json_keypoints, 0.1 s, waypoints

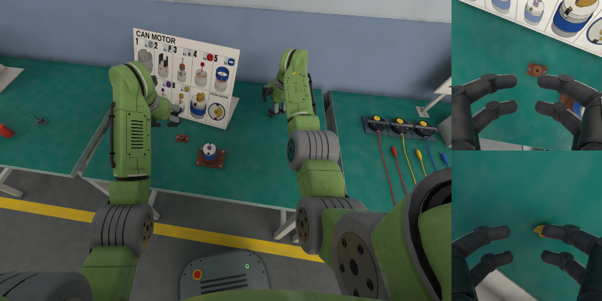R 690 -289 45, 25 4 -97, -95 -17 -25, 36, tips 18 -26 131, 18 26 131, -18 26 131, -18 -26 131. L 583 125 145, 35 -6 -94, -14 -99 1, 22, tips 19 19 130, 18 -19 130, -18 -19 130, -18 19 130. Base. Camera 102 -10 692, 52 -8 -85, -15 -99 0
{"right": {"points": [660.5, -293.7, 160.8, 716.8, -284.1, 51.7, 663.9, -293.6, 37.7], "thumb": [18.3, -25.8, 130.8], "index": [18.4, 25.7, 130.6], "middle": [-18.4, 25.7, 130.7], "ring": [-18.4, -25.7, 130.8]}, "left": {"points": [541.4, 131.8, 257.1, 580.5, 104.4, 145.0, 586.3, 145.8, 144.7], "thumb": [18.9, 19.1, 130.1], "index": [18.4, -18.7, 130.2], "middle": [-18.4, -18.9, 130.4], "ring": [-18.4, 18.6, 130.3]}, "base": [0.0, 0.0, 0.000]}

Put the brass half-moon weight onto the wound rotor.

{"right": {"points": [656.4, -294.7, 159.4, 708.6, -268.8, 50.8, 671.7, -309.2, 38.0], "thumb": [18.3, -25.9, 130.9], "index": [18.4, 26.1, 130.5], "middle": [-18.4, 25.1, 130.9], "ring": [-18.4, -25.6, 130.8]}, "left": {"points": [542.9, 134.6, 253.1, 582.4, 108.1, 141.0, 588.0, 149.4, 140.9], "thumb": [18.9, 19.0, 130.1], "index": [18.4, -18.8, 130.2], "middle": [-18.4, -18.4, 130.1], "ring": [-18.4, 18.7, 130.2]}, "base": [-0.5, 0.5, 0.000]}
